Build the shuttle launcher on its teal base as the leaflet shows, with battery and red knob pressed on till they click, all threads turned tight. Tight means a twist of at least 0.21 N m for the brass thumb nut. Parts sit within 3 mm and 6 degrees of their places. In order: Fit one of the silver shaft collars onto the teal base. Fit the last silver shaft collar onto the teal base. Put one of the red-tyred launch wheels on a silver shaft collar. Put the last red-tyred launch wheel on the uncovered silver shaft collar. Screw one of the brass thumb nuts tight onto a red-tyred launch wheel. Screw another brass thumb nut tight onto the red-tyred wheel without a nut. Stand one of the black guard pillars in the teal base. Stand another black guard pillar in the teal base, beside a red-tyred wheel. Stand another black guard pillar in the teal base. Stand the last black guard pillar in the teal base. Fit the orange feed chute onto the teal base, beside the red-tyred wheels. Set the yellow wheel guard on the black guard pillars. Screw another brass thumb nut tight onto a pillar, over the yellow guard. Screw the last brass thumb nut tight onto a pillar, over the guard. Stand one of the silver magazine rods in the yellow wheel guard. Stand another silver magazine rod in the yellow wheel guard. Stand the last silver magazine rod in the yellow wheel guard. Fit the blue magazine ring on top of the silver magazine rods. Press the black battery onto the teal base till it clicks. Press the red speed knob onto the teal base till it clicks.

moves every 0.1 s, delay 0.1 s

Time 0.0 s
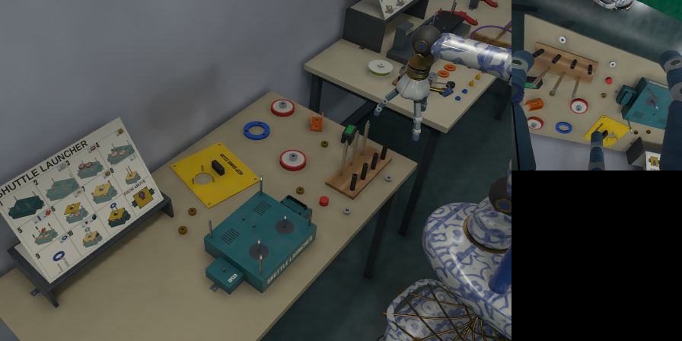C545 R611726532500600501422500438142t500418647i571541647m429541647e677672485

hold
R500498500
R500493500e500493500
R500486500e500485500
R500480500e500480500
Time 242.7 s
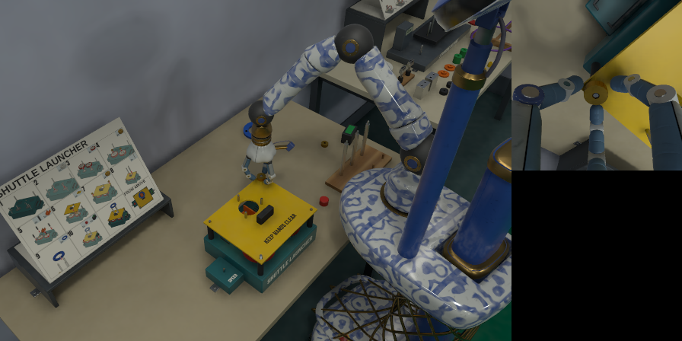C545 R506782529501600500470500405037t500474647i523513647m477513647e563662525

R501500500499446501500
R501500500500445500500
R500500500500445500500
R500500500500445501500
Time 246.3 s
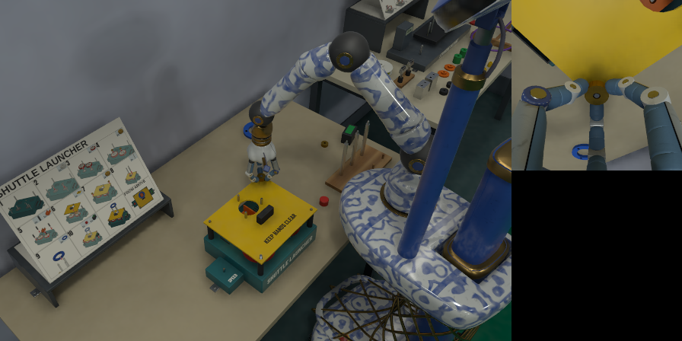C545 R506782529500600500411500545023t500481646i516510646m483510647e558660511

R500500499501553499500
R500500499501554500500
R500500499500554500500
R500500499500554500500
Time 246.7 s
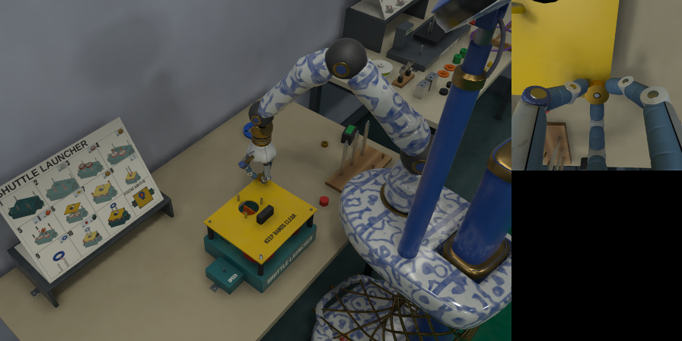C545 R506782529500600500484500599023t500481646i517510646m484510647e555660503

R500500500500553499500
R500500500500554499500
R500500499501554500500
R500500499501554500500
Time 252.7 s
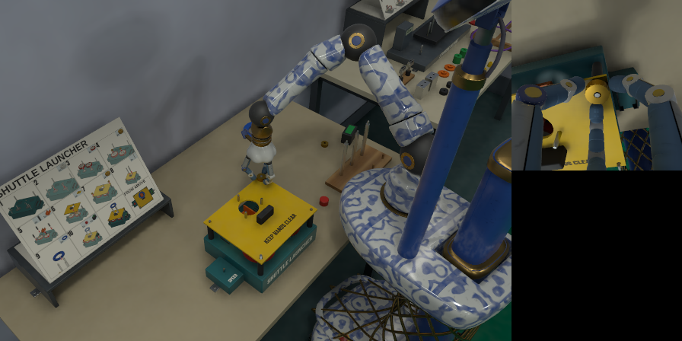C545 R506782529500600500600500509031t500477647i521512647m480511647e570671541

R501500500500507500500t500505500i496498500m506497500
R500500500500513500500t500501500i496498500m506497500
R500500500500530500500t500502499i498499499m503499499
R501500500500546500500t500506497i494497497m506496496
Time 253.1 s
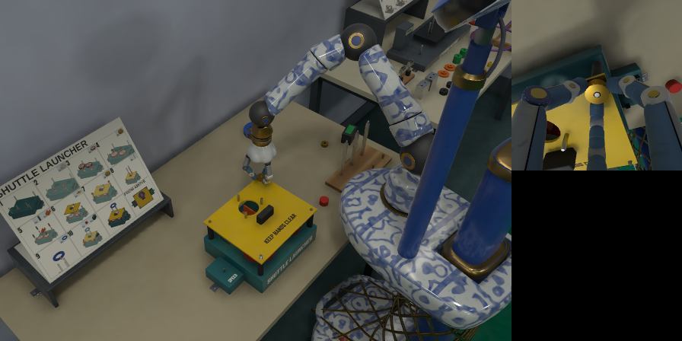C545 R506782529500600500600500491025t500479647i518510647m484510648e569670540

R500500500500553500500t500510496i490495495m509493494
R500500500500553500500t500510496i489495495m510491494
R500499500500553500500
R501499500500554499500
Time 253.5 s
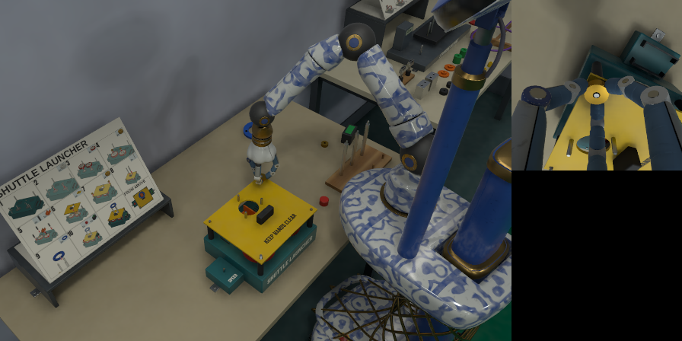C545 R506783529499600500562501422022t500480647i517509646m485510647e567666534

R501499500500554499500
R501499500500554500500
R501499500500554500500
R501500500500554499500i492494496
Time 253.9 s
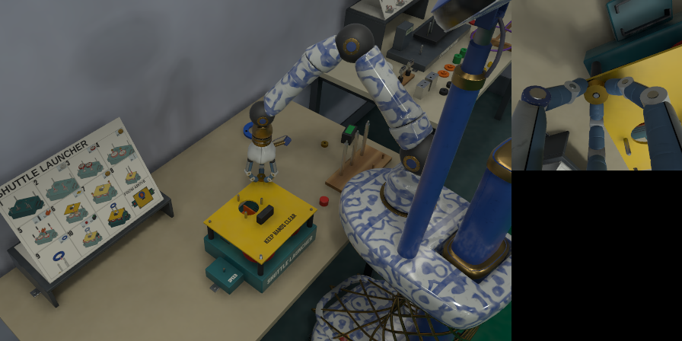C545 R506783529499600500484500401022t500480647i516510646m484509647e564663526

R501500500500554499500
R501500500500554499500
R501500500500554499500
R501500500500554499500
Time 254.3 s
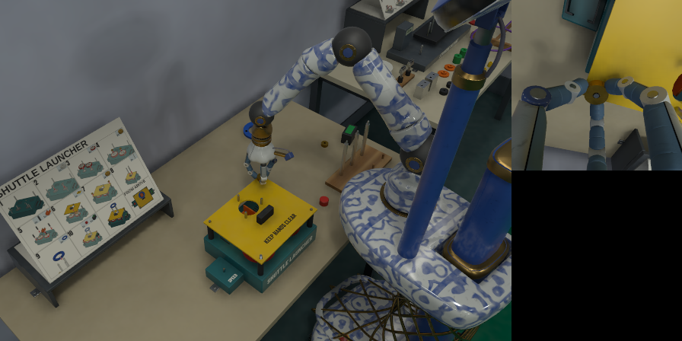C545 R506783529500600500416500446022t500480647i517510646m484510647e561661519

R501500499501553499500m510490494
R501500499501554499500
R501500499500554500500
R501500499500554500500
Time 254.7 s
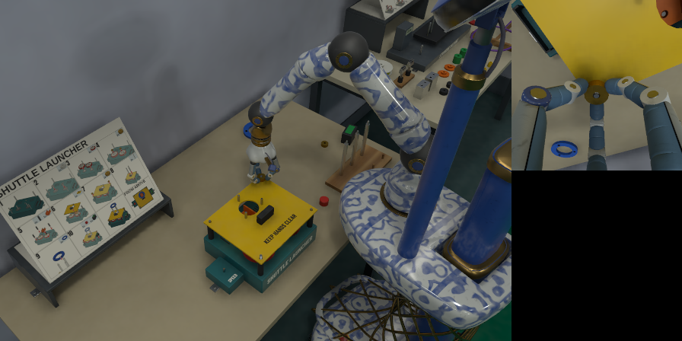C545 R506783529500600501403500526022t500480647i517509646m484510647e558660512

R502500499500554499500
R501500499500554499500t500510496i491496496m507487494
R501500499500554499500
R501500499500553500500
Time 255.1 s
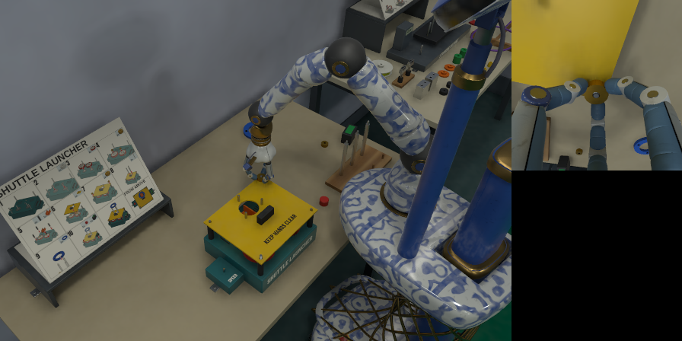C545 R506783530500600500455500589022t500480647i517510646m485510647e555660505

R501500498500553500500
R501500499500554499500
R500500499501554499500
R500500499501553500500
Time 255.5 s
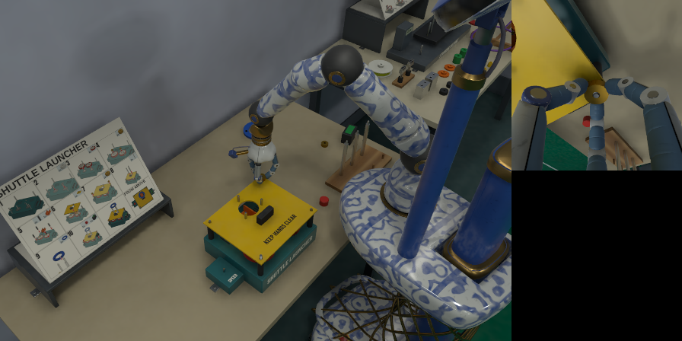C545 R506783529500600500546500589022t500480647i516510646m484510647e552662497

R500500499500553500500
R500500499500554499500
R500500499501553499500
R500500500501553500500
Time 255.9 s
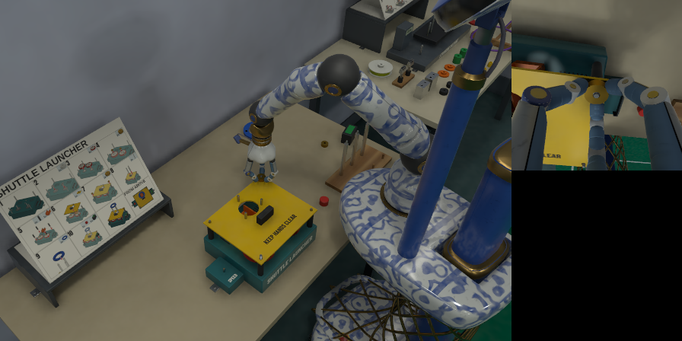C545 R506783529500600499596500527022t500480647i517510646m484509647e549664490

R500500500500554500500
R500500500500553499500t500509496i493494496
R500500500501553499500
R500500500501550499500e492512479
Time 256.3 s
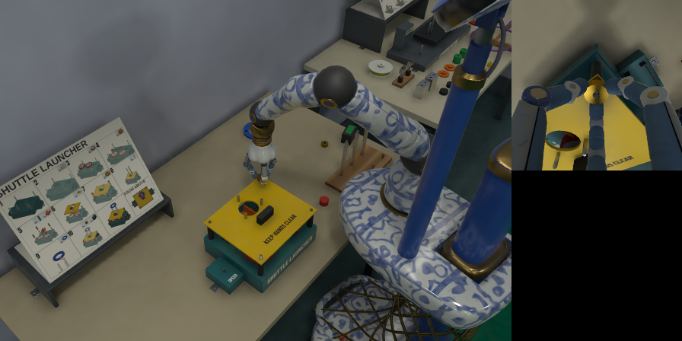C545 R506783529500600499590500456022t500480647i517510646m484509646e547666484

R500500501500532500500
hold
R500500501
hold
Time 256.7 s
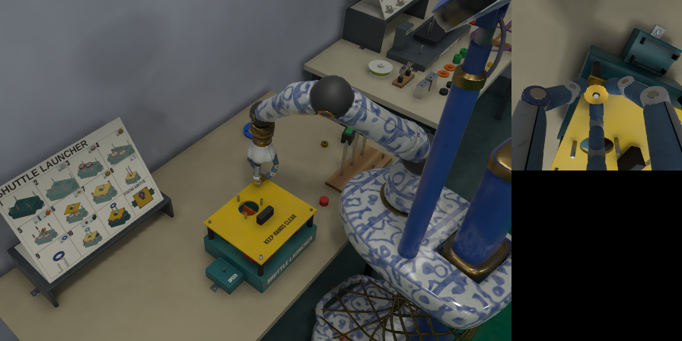C545 R506783529499600500567500425022t500480647i517509646m484509646e545669479

Rt500508497i495496497m506493496
R500500501500498500500t500503499i498499499m502497499
R500500501500493500500t500499500i501500500m499500500
R501500501501475500500t500498500i501500500m499500500
R501500500501455500500t500498500i502500500m499501500
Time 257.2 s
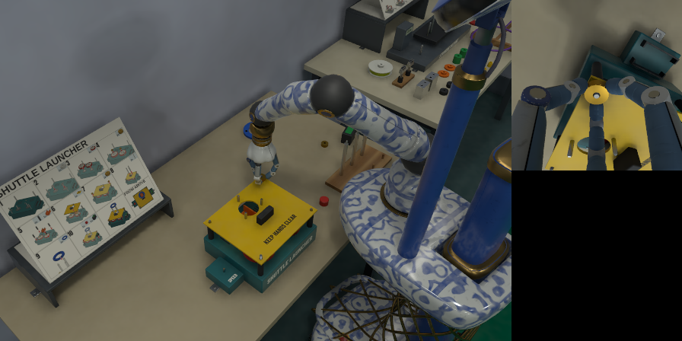C545 R506783529499600500579500438025t500479647i518510646m482509647e546668480

R500500500500446500500t500498500i502501500m499502500
R500500500500445500500t500495500i505503500m496505500
R500500501500446500500i504502500m494505500
R500500500500446500500i503502500m494505500
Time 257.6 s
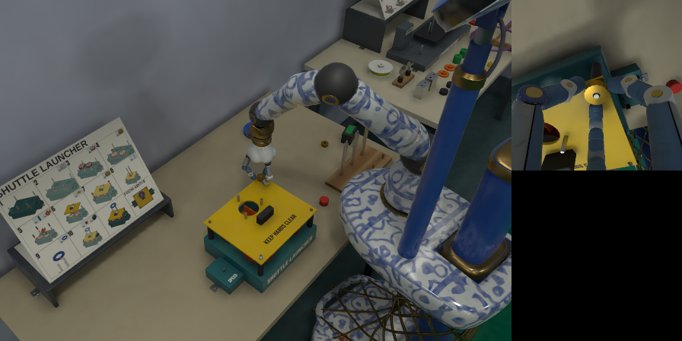C545 R506783529500600500600500507032t500475647i521512646m480511646e548665486

R500500500500445501500m496504500
R502500497499444500500t500502499m499501500
R505500493499444499500t500504498m501500500
R509501489498443498500t500505498i499500500m501500500
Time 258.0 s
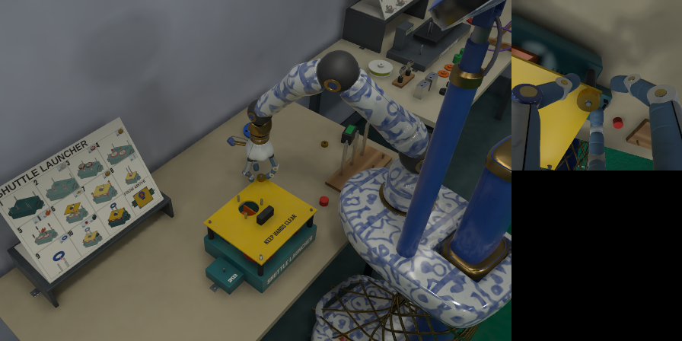C545 R503782533498600502563500578042t500470648i523513646m474515647e551662494

R515500486498442497500t500507497i495497498m506496498
R510498493499441500500t500505499i491495496m509494496
R500502501499443499500t500507498i490494496m510494496
R499501501499444499500t500496502i503502502m498501502
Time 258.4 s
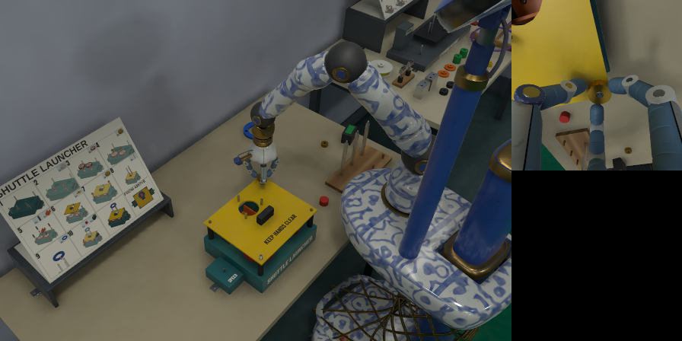C545 R506783529499600500481500598027t500479644i518511644m481511644e554660501

R501499499499445500500i507503503e505499514
R501500500499445500500t500493502i509503503m494504503
R500500501499445500500t500497501i504501501m498501501
R500500500499445500500t500499500
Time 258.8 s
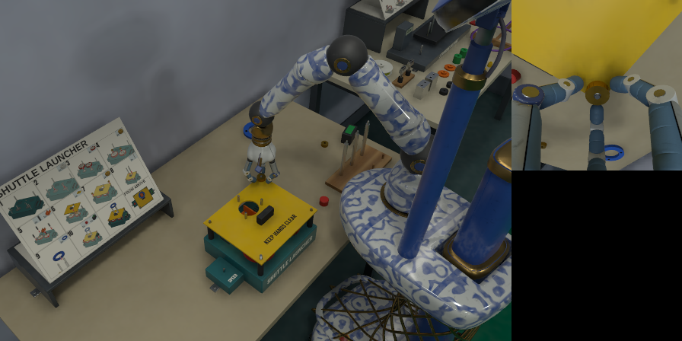C545 R506783529500600500413500550037t500473647i522513647m477513647e556660508

R500500499500445500500
R500500500500446500500t500501500
R500500500499445500500
R500500500499445500500
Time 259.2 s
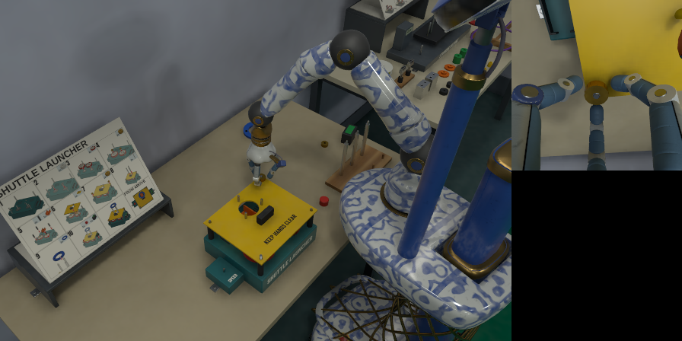C545 R506783529501600500405501468038t500473647i524514647m477513647e559660515

R501500500500446501500i500500499
R501500500500445501500i499500500
R500500500499445500500
R499500500499446500500
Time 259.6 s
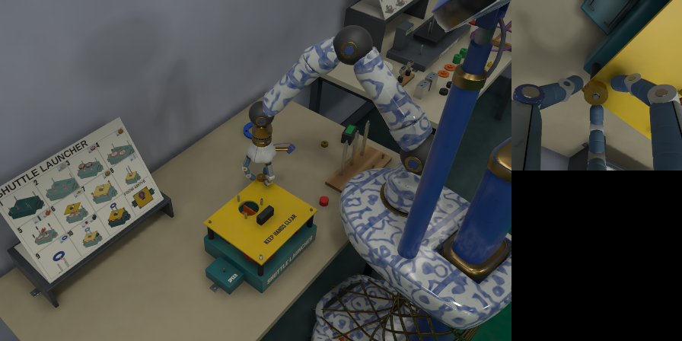C545 R506783529500600500462500407037t500474647i523513647m476513647e562662522

R501500499500446500500
R502500498500445500500m503503500
R501500499499446500500m503503500
R500501500499446501500m501501500
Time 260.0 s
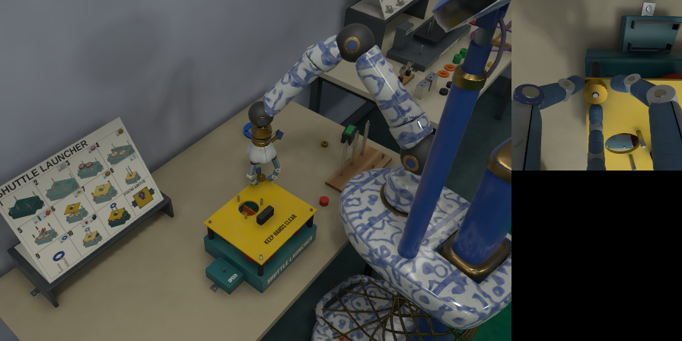C545 R506782529501600501544500410037t500474647i523513647m476512647e565664530

R500500501500445501500
R500500500500445500500
R500500500500446500500
R500500500499450501500
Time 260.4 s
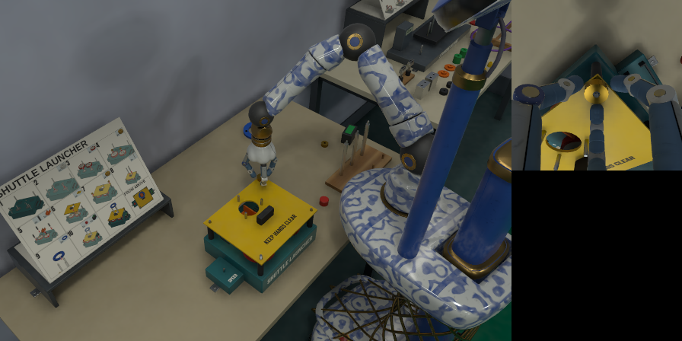C545 R506783529500600501596500474037t500474647i523513647m478513647e568668537

R500500500499469501500
R500500500500490500500
hold
hold
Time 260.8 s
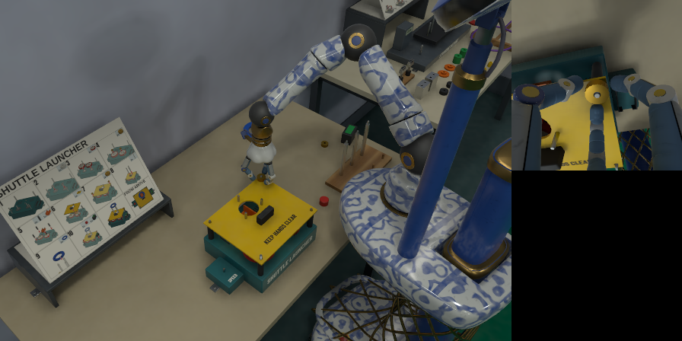C545 R506783529500600501599500512037t500474647i523513647m478513647e570671542

R500500500500501500500t500503500i497498500m503498500
R500500500500502500500t500506500i495497500m505497500
R500500500500503500500
R500500500500504500500t500506500i495497500m505497500
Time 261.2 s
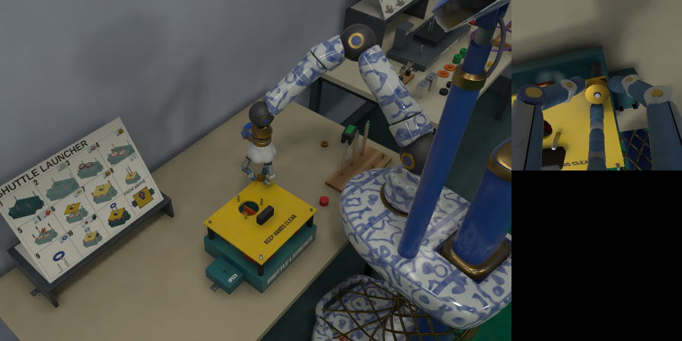C545 R506783529500600500600500510029t500478647i520512647m480512647e570671542

R500500500500507500500t500506500i495497500m505497500
R501500500500514500500t500500499i499499500m505497500
R501500501500530500500t500504497i493496496m505496497
R501500501500546500500t500511495i485492492m512492493
